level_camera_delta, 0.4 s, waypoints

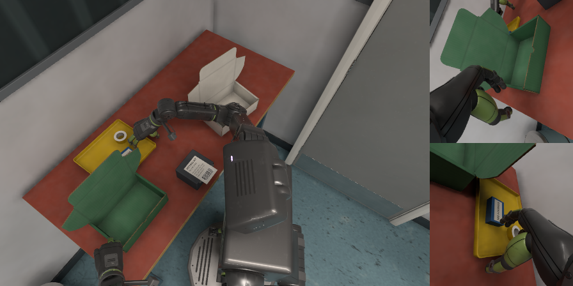R -263 1014 608, -11 98 18, -90 -2 -44, 88, tips 15 -5 125, 23 98 125, 7 99 125, -10 41 66, -21 39 59. L -292 937 131, -35 93 7, 17 14 -98, 38, tips 15 -21 124, 24 -73 125, 6 -73 125, -10 -40 66, -22 -39 60. Base. Camera 1969, 3 86 51, 100 -3 0

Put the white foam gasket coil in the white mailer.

R377502544478523491500t500500500m500500500r500500500l500500499 L500500500500500500501t500500500i500500500m500499500r500500499l500500500 B500500500
